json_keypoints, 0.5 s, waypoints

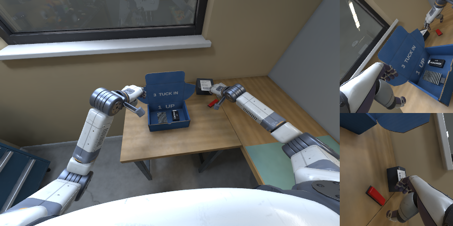R 665 -387 939, 33 -42 -85, 86 51 9, 64, tips 15 7 124, 21 86 126, 4 86 125, -13 87 122, -28 89 109. L 544 93 1066, 31 1 -95, -83 49 -26, 60, tips 14 -9 124, 21 -84 126, 4 -84 125, -13 -85 122, -28 -86 109. Base. Head -7 52. Camera 125 -9 1501, 61 -7 -79, -12 -99 0
{"right": {"points": [625.4, -337.2, 1040.3, 629.5, -408.7, 935.2, 701.3, -365.9, 942.4], "thumb": [15.0, 7.4, 124.4], "index": [21.3, 86.3, 125.5], "middle": [3.8, 86.4, 125.0], "ring": [-12.9, 86.7, 122.0], "little": [-27.5, 88.9, 109.1]}, "left": {"points": [506.6, 91.8, 1179.9, 510.6, 112.9, 1055.3, 576.6, 73.7, 1076.3], "thumb": [14.5, -9.4, 124.2], "index": [21.1, -84.0, 125.6], "middle": [4.2, -83.9, 124.9], "ring": [-12.8, -84.7, 121.7], "little": [-27.6, -85.9, 109.2]}, "base": [0.0, 0.0, 0.000], "head": [-0.117, 0.909]}

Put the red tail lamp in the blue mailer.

{"right": {"points": [625.2, -336.8, 1040.4, 629.0, -408.5, 935.3, 701.4, -365.4, 942.6], "thumb": [15.1, 6.8, 124.3], "index": [21.3, 86.5, 125.5], "middle": [3.8, 86.7, 125.0], "ring": [-12.9, 86.9, 122.0]}, "left": {"points": [538.4, 84.6, 1270.5, 528.8, 85.7, 1144.4, 605.0, 74.1, 1163.5], "thumb": [14.6, -8.9, 124.3], "index": [21.1, -84.5, 125.6], "middle": [4.2, -83.7, 124.9], "ring": [-12.8, -84.9, 121.1], "little": [-27.6, -86.1, 109.2]}, "base": [0.0, 0.0, 0.001]}
